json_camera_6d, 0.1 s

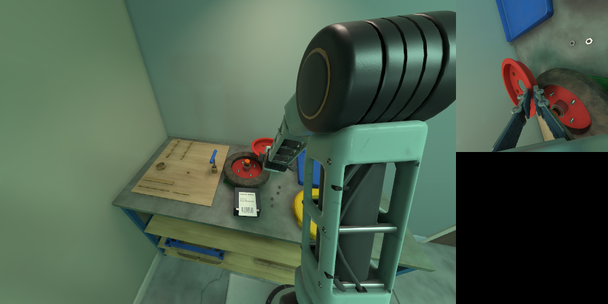R 201 30 756, 17 2 98, -14 99 1, 9. Base. Camera 1593, 0 -76 -65
{"arm": {"position": [0.201, 0.030, 0.756], "rotation": [0.975, 0.138, -0.173, -0.139, 0.990, 0.008], "gripper": 0.009}, "base": [0.000, 0.000, 0.000]}

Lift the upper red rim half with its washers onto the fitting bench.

{"arm": {"position": [0.237, 0.018, 0.768], "rotation": [0.974, 0.140, -0.179, -0.138, 0.990, 0.024], "gripper": 0.000}, "base": [0.000, 0.000, 0.000]}
